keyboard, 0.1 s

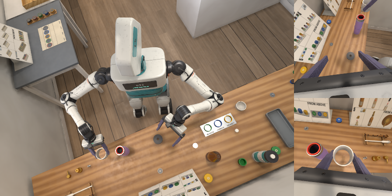R -452 1209 35, 16 84 -53, -96 0 -29, 71. L -14 1130 139, -38 85 -37, -69 0 73, 128. Base. Camera 1389, -11 94 33, 99 12 0

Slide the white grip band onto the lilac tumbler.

R> d17 r16 w2 q2 x10
